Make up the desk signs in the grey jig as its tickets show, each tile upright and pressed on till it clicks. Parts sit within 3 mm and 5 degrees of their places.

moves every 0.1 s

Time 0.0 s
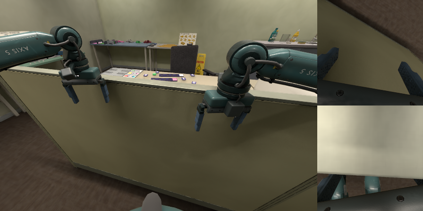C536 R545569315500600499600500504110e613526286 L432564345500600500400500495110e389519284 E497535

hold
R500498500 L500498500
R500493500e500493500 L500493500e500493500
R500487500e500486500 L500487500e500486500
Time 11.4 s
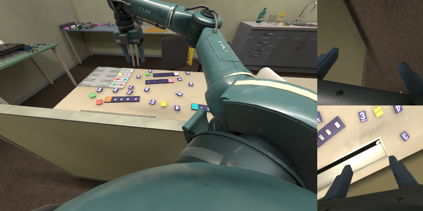C545 R473557383513599502592488463067e531520350 L370561267500600499432500427110e382516193 E453544

R519500503503518499500e516493498
R521500499503519499500e520492497
R524499496503519499500
R526500493503518498500
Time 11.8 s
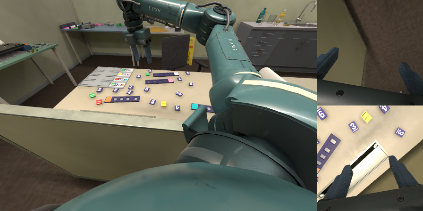C545 R483557382516599503578489438067e539518350 L370561267500600499432500427110e382516193 E453544

R528500490504518498500
R530500487504518499500e529497495
R532500483503519499500e532498493
R534499480503519499500e534503492
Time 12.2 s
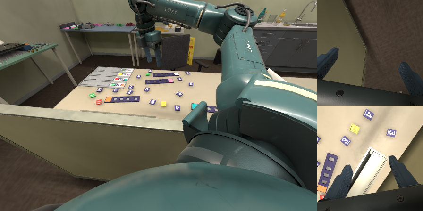C545 R496557376519598504558492419067e552518348 L370561267500600499432500427110e382516193 E453544

R536501477504518499500e535511492
R537504474504518499500e535516491
R536515473504517498500e536520489
R533528475503515498500
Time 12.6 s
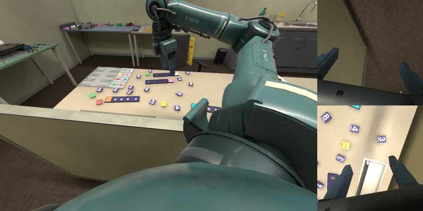C545 R512562365522597505535497406067e568524343 L370561267500600499432500427110e382516193 E453544

R525540480502511499500
R518547485501508500500
R513551489501506500500
R510553491501504500500
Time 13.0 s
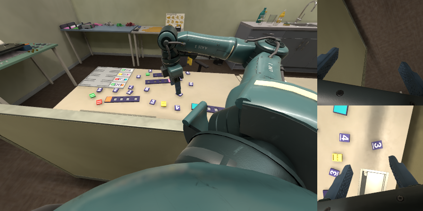C545 R519583359523597505523499403067e578535339 L370561267500600499432500427110e382516193 E453544

R508553493500503500500
R506553495500502500500
R505554496500501500500
R504554496500501500500
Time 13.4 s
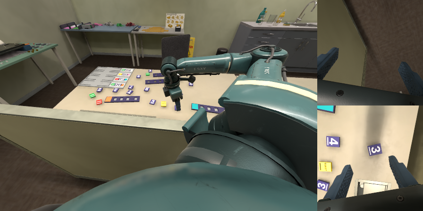C545 R522606356524597504520499402067e581539337 L370561267500600499432500427110e382516193 E453544

R502554497
R501553498500501501500
R501550499
R501545499e485508509 Le500500500
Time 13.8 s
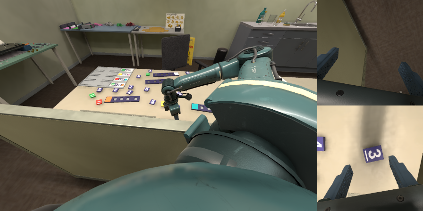C545 R523629356524597504519499402067e576540341 L370561267500600499432500427110e382516193 E453544

R500535499
R500524499
R499511500
R500503500
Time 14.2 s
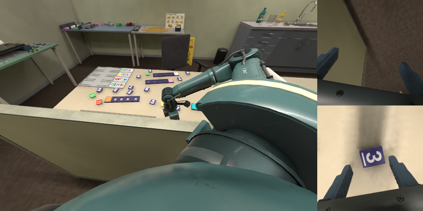C545 R523638356524597504519500402067e572543343 L370561267500600499432500427110e382516193 E453544

hold
R500500500
R500501500
R504508499
R507516498
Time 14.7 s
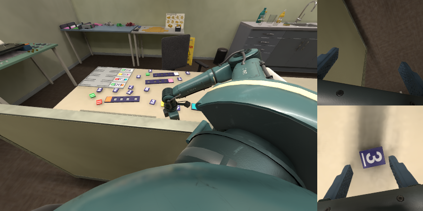C545 R524639356523597504519500402067e572543343 L370561267500600499432500427110e382516193 E453544

R507518498
R504516499e497506501
R501511500e497506501
R500506500
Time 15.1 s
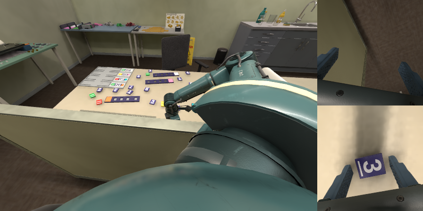C545 R526646355524597504519500402067e570545344 L370561267500600499432500427110e382516193 E453544

hold
R500501500
R500500500500499500460
R500500500500499500460
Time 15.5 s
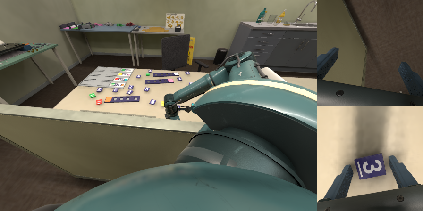C545 R526647355524597505520500402062e570546344 L370561267500600499432500427110e382516193 E453544

R500500500500500500460
R500500500500501500460
R500500500500500500490
R500500500500500500490
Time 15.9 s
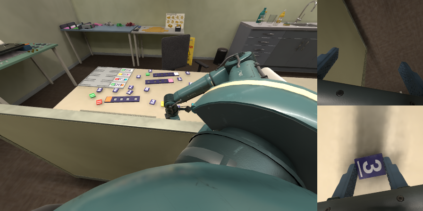C545 R526646355524597505520500402048e570546344 L370561267500600499432500427110e382516193 E453544

R500499500500500500490
R500492500
R498484501500499500500
R492476506500496500500
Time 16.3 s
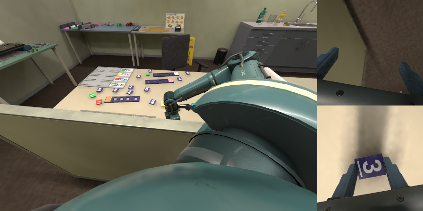C545 R525642355523597505521500402048e572545343 L370561267500600499432500427110e382516193 E453544

R484472513500493500500
R472477521500488500500
R464485528500484499500
R460492531501483499500
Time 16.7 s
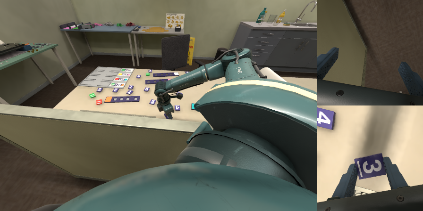C545 R514633364523597508536499407048e566544346 L370561267500600499432500427110e382516193 E453544

R459497531501482500500
R460500531500482501500e463498512
R460500531500482500500
R459499531501482500500
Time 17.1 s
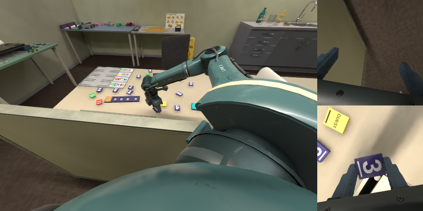C545 R494633379519597515563499422048e549543351 L370561267500600499432500427110e382516193 E453544

R459500531501482500500
R460502531500482501500
R461504530500482500500
R464507528501484500500
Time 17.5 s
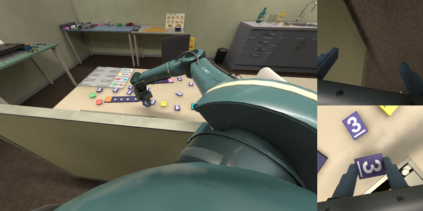C545 R477634392515597519581499441048e532547352 L370561267500600499432500427110e382516193 E453544

R469511524501486500500
R479514516501490501500
R489514508500495501500
R496509504500498500500
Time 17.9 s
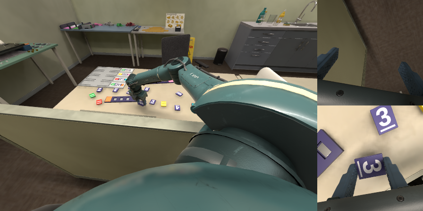C545 R469639398512597521587500452048e520552350 L370561267500600499432500427110e382516193 E453544

hold
hold
hold
R502508501
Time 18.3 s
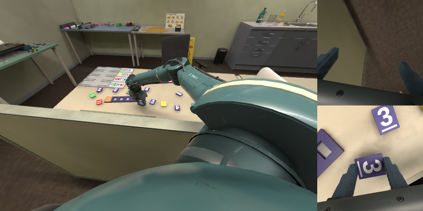C545 R469639398512597521588500452048e519553350 L370561267500600499432500427110e382516193 E453544

R503515503500500501500
R502516502
R501512501
R500510500
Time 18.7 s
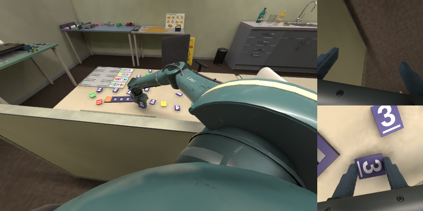C545 R470646399511597521588501452048e518557349 L370561267500600499432500427110e382516193 E453544

R500507500
R500504500
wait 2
R500502500
R500500500500500500510
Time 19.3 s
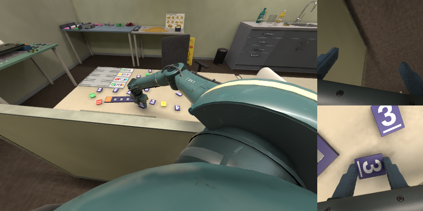C545 R470646399511597521588500452048e517557349 L370561267500600500432500427110e382516194 E453544

hold
hold
hold
R501499500
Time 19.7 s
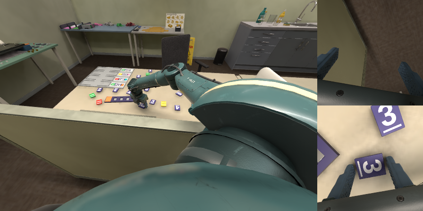C545 R470646399511597521588500452058e517557349 L370561267500600499432500427110e382516193 E453544

R501492500
R502483500500499500500
R511474502500496500500
R522471503500492500500
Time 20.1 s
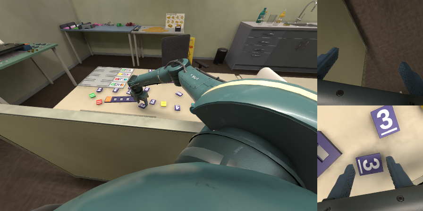C545 R472640399511597521589500454058e522553351 L370561267500600499432500427110e382516193 E453544

R536477505500488500500
R546486505500484500500
R550494506500482500500
R550501506500482500500e546492495
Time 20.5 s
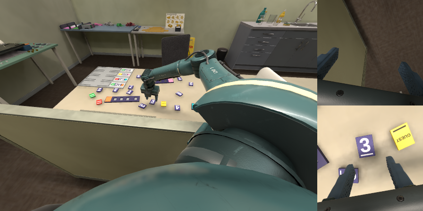C545 R490633401505597523597501475058e543546352 L370561267500600499432500427110e382516193 E453544

R547507505500484499500
R540511504500486499500
R527514503500490500500
R514515502500495500500
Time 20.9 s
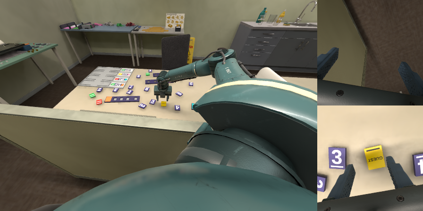C545 R507637403501597524600500496058e557546349 L370561267500600499432500427110e382516193 E453544

R505510501
hold
hold
hold
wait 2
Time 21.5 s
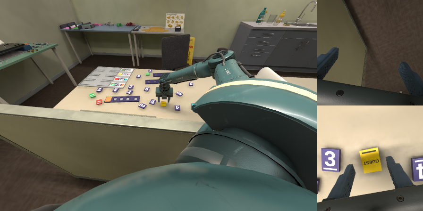C545 R508639404501597524600500497058e557547349 L370561267500600499432500427110e382516193 E453544

hold
R499500500
hold
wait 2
R501506502500501500500
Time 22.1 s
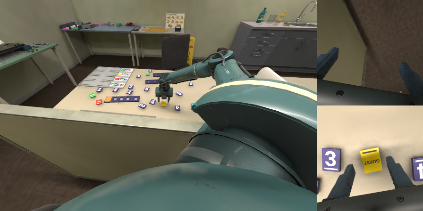C545 R508639404501597524600500497058e556547349 L370561267500600499432500427110e382516193 E453544

R501513504500502500500
R501515503500502500500
R501512502
R500508501
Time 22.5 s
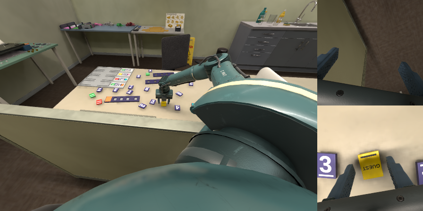C545 R509645405501597524600500495058e554549350 L370561267500600499432500427110e382516193 E453544

R500505500
hold
R500501500
R500500500500500500460
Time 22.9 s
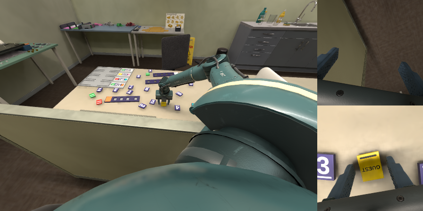C545 R509646405501597524600500495058e553550350 L370561267500600499432500427110e382516193 E453544

R500500500500500500460
R500500500500500500460
R500500500500500500460
R500500500500500500490
